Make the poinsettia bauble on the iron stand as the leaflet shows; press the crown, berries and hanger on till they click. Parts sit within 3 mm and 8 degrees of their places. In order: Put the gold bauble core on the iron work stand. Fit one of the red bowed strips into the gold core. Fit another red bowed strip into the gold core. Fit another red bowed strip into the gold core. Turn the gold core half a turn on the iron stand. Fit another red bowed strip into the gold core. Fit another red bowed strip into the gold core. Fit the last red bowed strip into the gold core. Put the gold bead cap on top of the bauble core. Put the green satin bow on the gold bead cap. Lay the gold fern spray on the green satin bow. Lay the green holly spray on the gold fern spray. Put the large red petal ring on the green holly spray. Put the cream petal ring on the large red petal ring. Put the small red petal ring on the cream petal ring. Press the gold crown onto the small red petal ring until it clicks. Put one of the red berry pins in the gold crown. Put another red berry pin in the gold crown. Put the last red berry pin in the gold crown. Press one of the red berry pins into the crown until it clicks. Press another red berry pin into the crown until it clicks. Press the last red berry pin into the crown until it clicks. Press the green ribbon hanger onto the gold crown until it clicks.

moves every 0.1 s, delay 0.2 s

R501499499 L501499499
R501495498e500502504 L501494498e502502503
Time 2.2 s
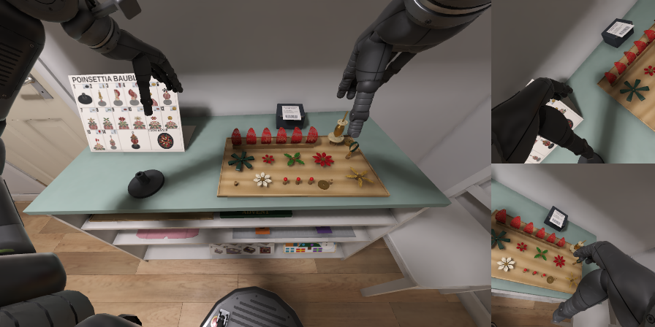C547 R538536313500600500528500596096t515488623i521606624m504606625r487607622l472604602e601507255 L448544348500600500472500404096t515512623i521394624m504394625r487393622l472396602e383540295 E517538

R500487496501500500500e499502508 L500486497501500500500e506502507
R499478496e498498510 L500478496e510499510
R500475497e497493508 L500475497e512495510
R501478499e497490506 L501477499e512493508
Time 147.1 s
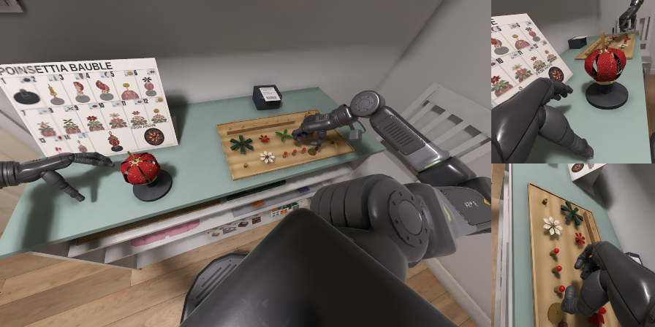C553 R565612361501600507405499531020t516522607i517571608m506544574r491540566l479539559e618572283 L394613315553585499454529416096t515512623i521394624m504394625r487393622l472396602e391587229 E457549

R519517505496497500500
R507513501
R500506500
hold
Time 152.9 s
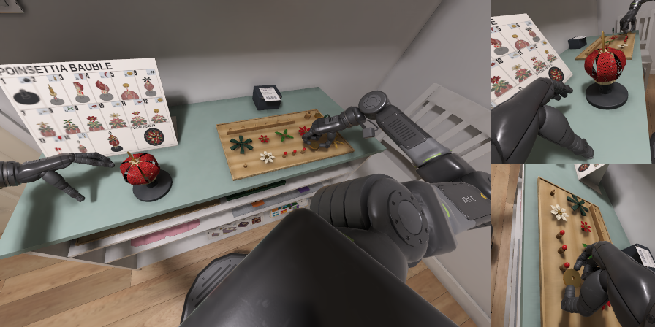C553 R572615362500600500403500526017t517524607i517568608m507544568r490541561l478540555e617571286 L394613314553585499453529416096t515512623i521394624m504394625r487393622l472396602e391587229 E457549

R452473485
R449476484e498493514
R448478484500501501500e496495518
R448480484e495494521
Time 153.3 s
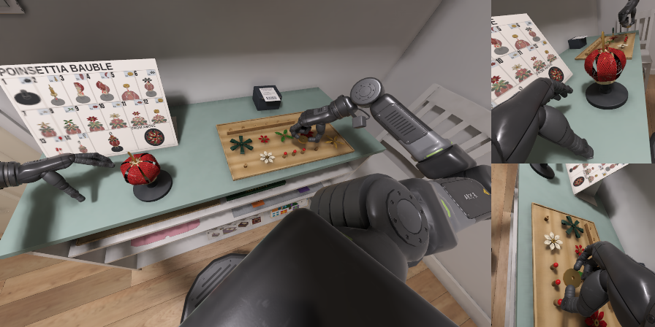C553 R555603357499600499404499528017t517524607i517568608m507544568r490541561l478540555e617569288 L394613315554584499454529416096t515512623i521394624m504394625r487393622l472396602e391587229 E457549

R447481484499501501500e493490527
R447483483499501501500e490488531
R446484483e488485535
R446484484500501501500e483485538
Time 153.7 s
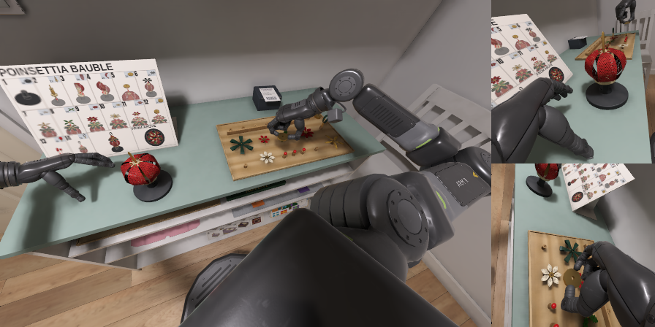C553 R533595351499600498404499529017t517524607i517568608m507544568r490541561l478540555e615566297 L394613315553585499453529416096t515512623i521394624m504394625r487393622l472396602e391586229 E457549

R446486483499501501500
R447486483500502501500
R447488482
R446488483500501501500
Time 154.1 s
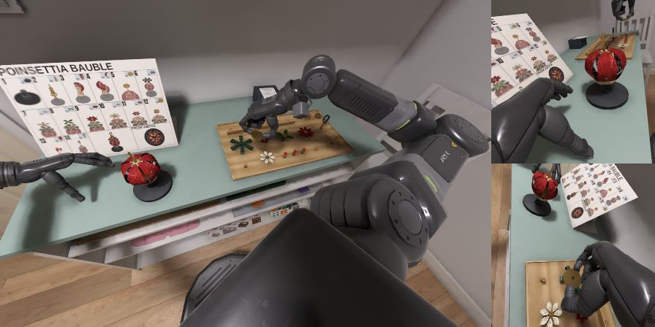C553 R510589344498600498405499530017t517524607i517568608m507544568r490541561l478540555e608559314 L395613315553585499454529416096t515512623i521394624m504394625r487393622l472396602e391587229 E457549

R446488483499501502500
R446489482
R446490482500501501500
R445491482500502501500e443475530
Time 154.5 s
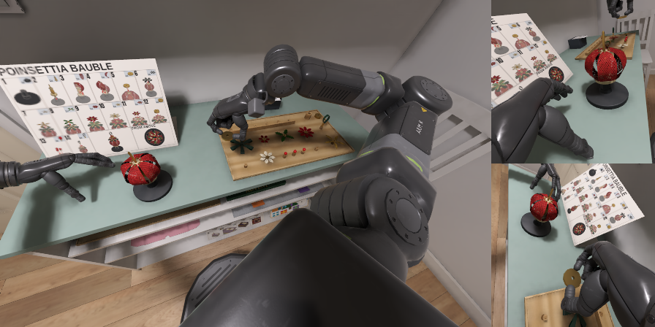C553 R488585338497600497405498532017t517524607i517568608m507544568r490541561l478540555e593549331 L395614315554584499454529416096t515512623i521394624m504394625r487393622l472396602e391587229 E457549

R446491482
R446491483500501501500
R446493483500501501500
R446495483e439484509
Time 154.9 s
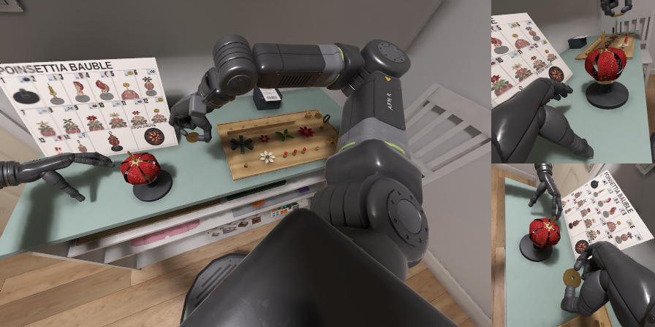C553 R469582331497600496406498533017t517524607i517568608m507544568r490541561l478540555e570539344 L395613314554584499454529416096t515512623i521394624m504394625r487393622l472396602e391587229 E457549

R446497483499501502500e440487504
R448498483500502502500e443490500
R454501484e449496498
R463506487500501501500e458499496
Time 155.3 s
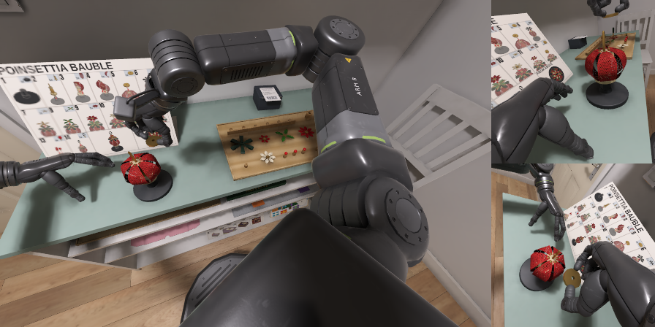C553 R446580325496600496406498534017t517524607i517568608m507544568r490541561l478540555e545532349 L395613314554584499454529416096t515512623i521394624m504394625r487393622l472396602e391587229 E457549

R478507493e476502498
R491509497
hold
R501502500
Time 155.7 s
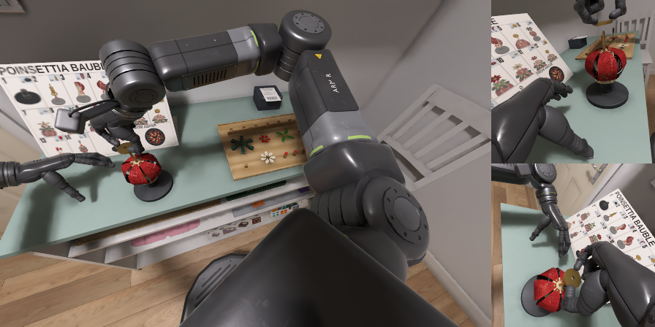C553 R430583320495600496407497536017t517524607i517568608m507544568r490541561l478540555e528531348 L395614314554584499454529416096t515512623i521394624m504394625r487393622l472396602e392587229 E457549

hold
hold
hold
hold
R502499500
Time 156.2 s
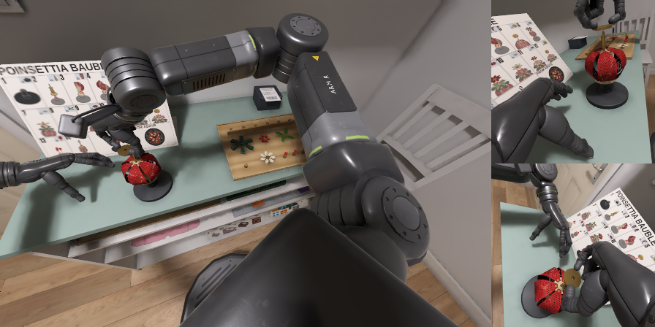C553 R429584320494600496407496536017t517524607i517568608m507544568r490541561l478540555e527532348 L395613314554584499454529416096t515512623i521394624m504394625r487393622l472396602e392587229 E457549

hold
hold
hold
R502499499500501501500
R502499500499501501500
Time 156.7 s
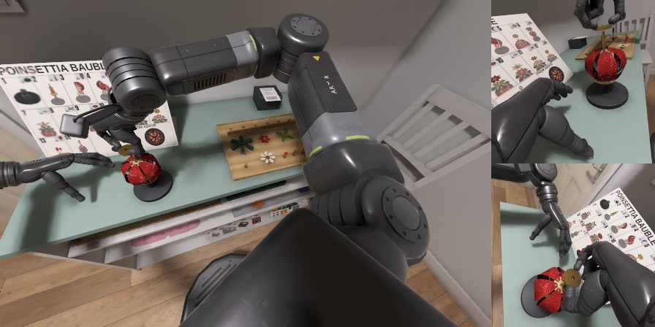C553 R430584320494600496407496536017t517524607i517568608m507544568r490541561l478540555e527532348 L395613314554584499454529416096t515512623i521394624m504394625r487393622l472396602e391587229 E457549

R502499500
R501500500
R501502499
R501504499
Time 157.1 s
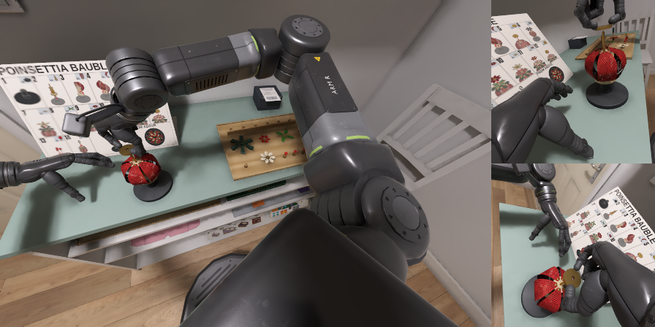C553 R430584320493600495407496537017t517524607i517568608m507544568r490541561l478540555e528533348 L395613314554584499454529416096t515512623i521394624m504394625r487393622l472396602e391587229 E457549

R501507499
R501510499
R500513499
R500514499t499501499i501496498r500500499
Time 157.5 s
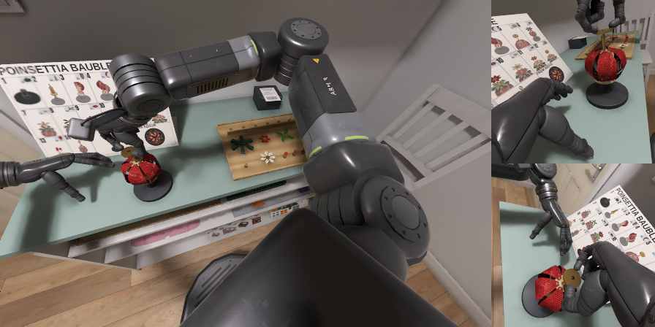C553 R430587320493600495407496537017t517524607i517568608m507544568r490541561l478540555e528534348 L395613314554584499454529416096t515512623i521394624m504394625r487393622l472396602e392587229 E457549

R501513499
R501512499
R501508499
R500505499
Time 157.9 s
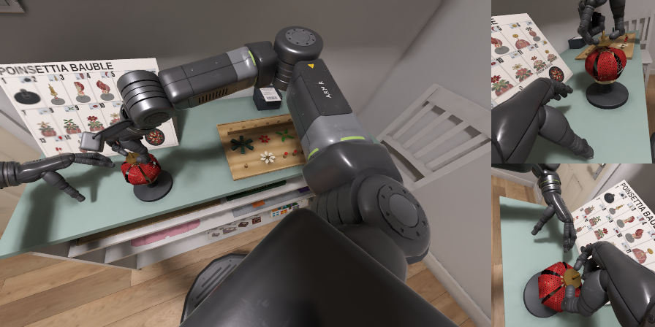C553 R430593320494600495407496537017t517524607i517567608m507544568r490541561l478540555e527537349 L395613314554584499454529416096t515512623i521394624m504394625r487393622l472396602e392587229 E457549

hold
hold
R501499500
hold
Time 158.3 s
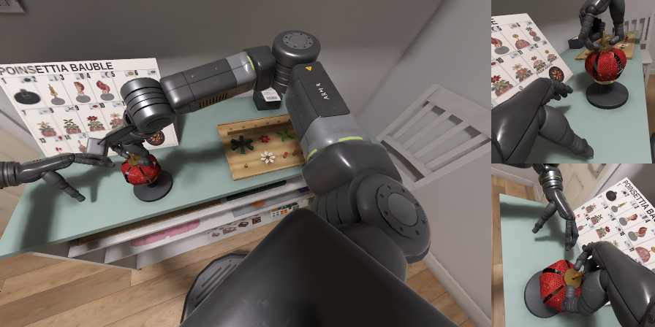C553 R430595320493600495407496537017t517524607i517567608m507544568r490541560l478540555e527539349 L395613314554584499454529416096t515512623i521394624m504394625r487393622l472396602e392587229 E457549

Ri500498499
Rt500501500i500499500
Rt500499500i500501500
Rt500498500i500501500
Rt500497500i500502500
Rt499494500i499507500m500500502r500500502l500500501
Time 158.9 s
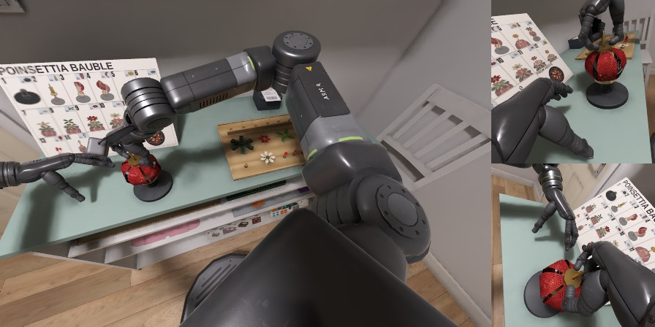C553 R430595320493600495407496537017t516524607i517568608m507544568r490541560l478540555e527539349 L395613314554584499454529416096t515512623i521394624m504394625r487393622l472396602e392587229 E457549

Rt499494500i499509499m500500504l500500502
Rm500500505r500500503
Rl500500502
Rr500500502
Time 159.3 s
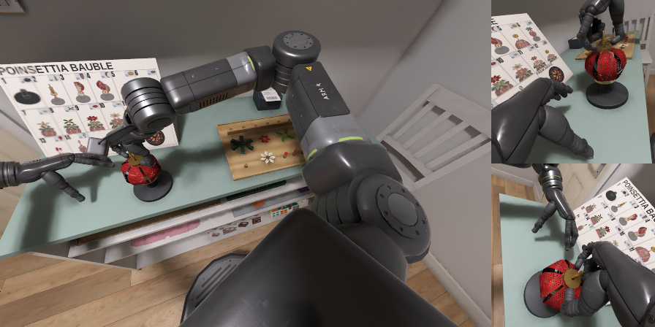C553 R430595320493600495407496537026t516518607i517574608m507544570r490541562l478540556e527539349 L395613314554584499454529416096t515512623i521394624m504394625r487393622l472396602e392587229 E457549

Rr500500502
R501499499m500500501l501500501
hold
R502499499r500499501l500499501
Rl500499501
hold
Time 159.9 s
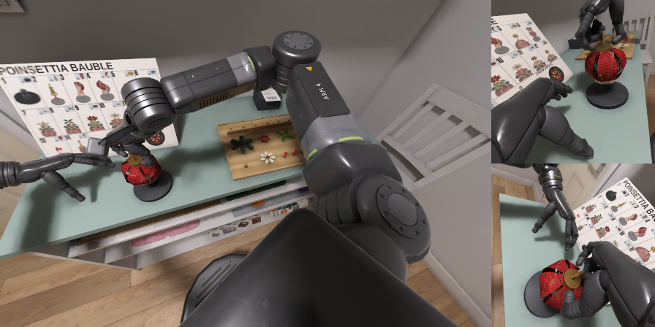C553 R430595320493600495407496537030t516516607i516578607m506544574r490541565l479540559e527539349 L395613314554584499454529416096t515512623i521394624m504394625r487393622l472396602e392587229 E457549

R501498499
R501495499
R501491499
R501486499e500490498
R501482499
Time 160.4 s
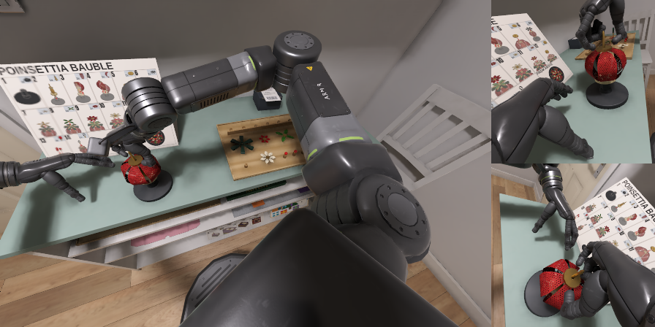C553 R431594320493600495407496537030t516516607i516578607m506544574r490540566l478539559e527539349 L395613314554584499454529416096t515512623i521394624m504394625r487393622l472396602e392587229 E457549

R500477499
R500475499
R501479499
R501486499
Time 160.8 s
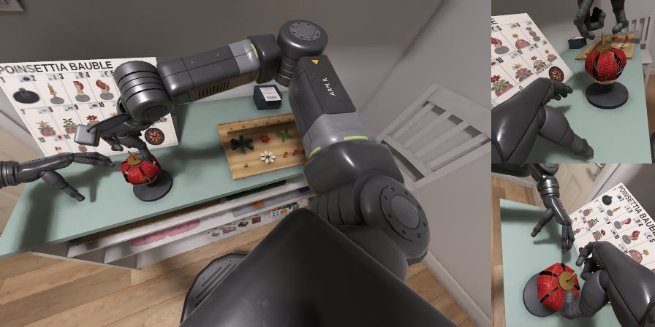C553 R431587320493600495407496537030t516516607i516578607m506544574r490540566l478539559e528534348 L395613314554584499454529416096t515512623i521394624m504394625r487393622l472396602e392587228 E457549

hold
hold
R501499499
hold
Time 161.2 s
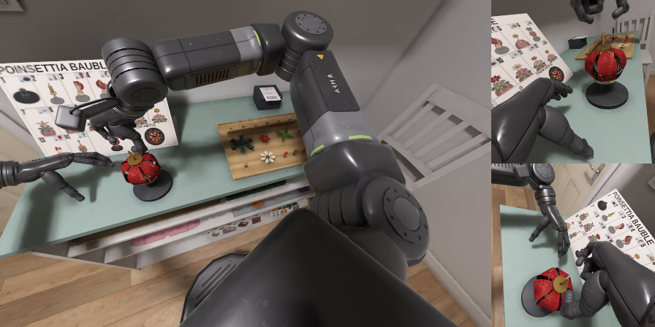C553 R431581320493600495407496537030t516516607i516578607m506544574r490540566l478539559e529531348 L395613314554584499454529416096t515512623i521394624m504394625r487393622l472396602e391587228 E457549

Rt501501500i500500501
Rt513507503i499507504m499500505r500500501
Rt538525502i501527508m498511532r499501517l500499506
Rt550545491i506551499m497554550r496527548l496508530
Rt540560475i507553487m498597528r493579546l487543544
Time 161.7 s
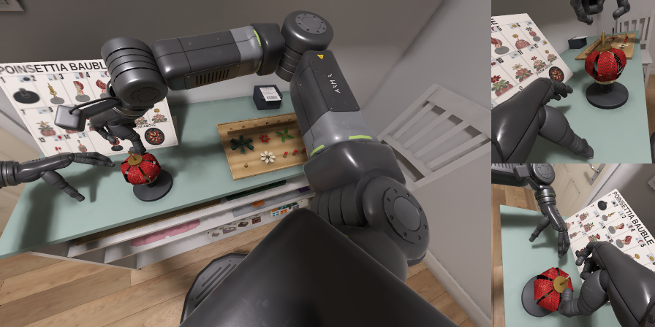C553 R431581320493600495407496537029t519518608i516579609m506544576r490540566l478539559e529531348 L395613314554584499454529416096t515512623i521394624m504394625r487393622l472396602e391587228 E457549

Rt509561467i508533485m500596493r493597515l478572525
Rt489545473i506514489r496575483l484569498
Rt487524483m501511492r500523488l493535488
Rt493506497i499493507m500492506r501504497l499513491
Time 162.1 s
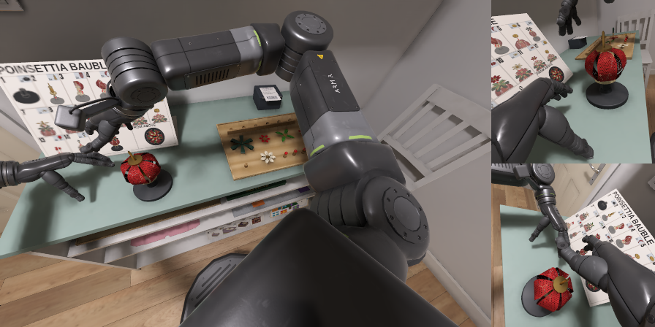C553 R431581320493600495407496537038t571588583i524639601m504644611r483625614l461594603e529531348 L395613314554584499454529416096t515512623i521394624m504394625r487393622l472396602e391587228 E457549

Rt496486510i491463525m499457520r501479512l500497503
Rt488471516i490429528m500414502r504430509l507466512
Rt476459509i495420515m502410465r506408474l516430496
Rt468457496i500446502m503442454r506431450l518433466
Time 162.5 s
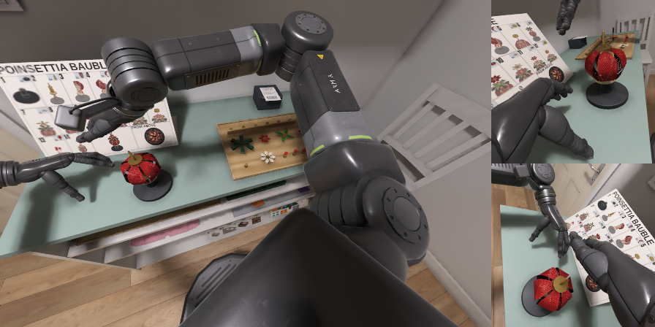C553 R431581320493600495407496537010t557595582i520619617m504620622r484624613l458613594e529531348 L395613314554584499454529416096t515512623i521394624m504394625r487393622l472396602e391587228 E457549

Rt475470492m502482468r503474455l505462459
Rt487484495i500495499l505491475
Rt495496498i500497499m500499494r500500494l503500494
R500499500t499498499i500497499m500500495l501500495
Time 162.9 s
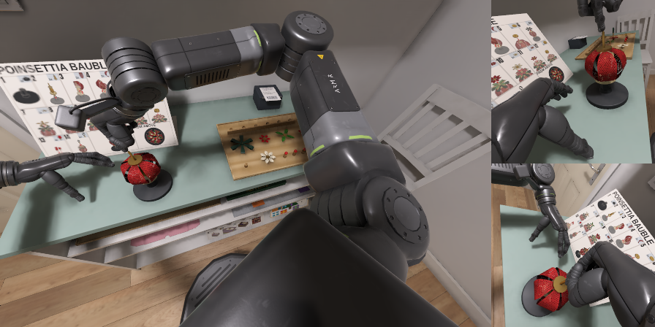C553 R431581320493600495407496537000t525548582i517553626m506543580r490540570l476539566e529531348 L395613314554584499454529416096t515512623i521394624m504394625r487393622l472396602e391587228 E457549

R500498501499501499500t498498499i500496499
R500498504498503498500
R500499510496506496500
R500501516494509494500
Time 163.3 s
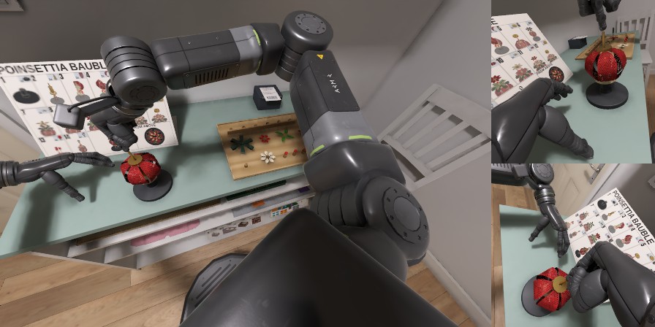C553 R431581320494600494407497538000t522545580i517548625m506543574r490540566l477539560e528531348 L395613314554584499454529416096t515512623i521394624m504394625r487393622l472396602e391587228 E457549

R500506523492511493500
R500511527491512492500e494504500
R500515528490513492500e492506500
R500516526490513492500
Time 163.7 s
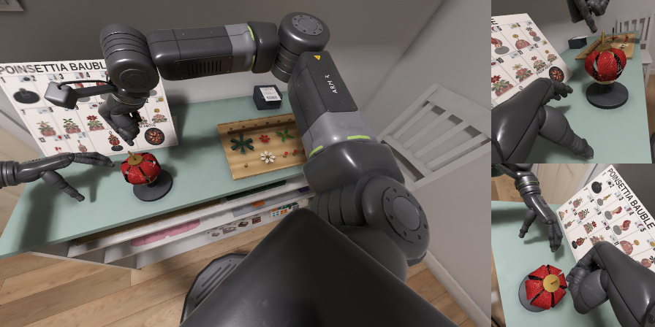C553 R431583328501599484414509549000t521544580i517548625m506543574r490540566l477539559e527532348 L395613314554584499454529416096t515512623i521394624m504394625r487393622l472396602e391587229 E457549

R501517519490511493500
R501517511492509495500
R501517501496506498500
R503518495
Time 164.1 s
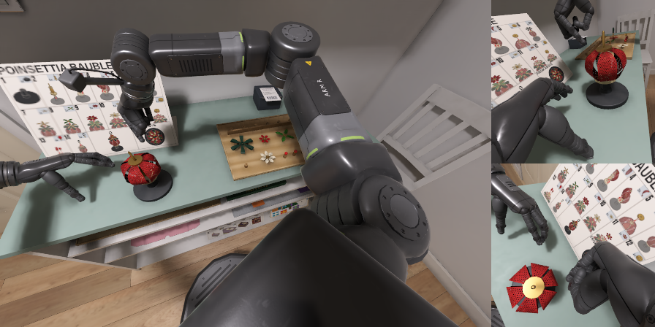C553 R431590337508595469425526560000t521544580i517548625m506543574r490540566l477539559e525535348 L395613314554584499454529416096t515512623i521394624m504394625r487393622l472396602e392587228 E457549

R503516492
R503512493
R501506496
hold
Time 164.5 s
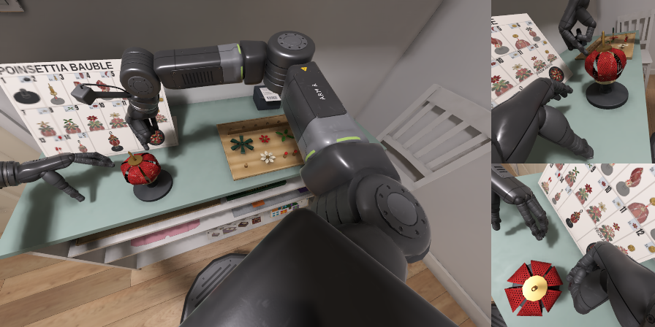C553 R431597335508594467428528563000t521544580i517548625m506543574r490540566l477539559e524539349 L395613314554584499454529416096t515512623i521394624m504394625r487393622l472396602e391587228 E457549

hold
hold
R502499497
R502500496500499500500
R503500496
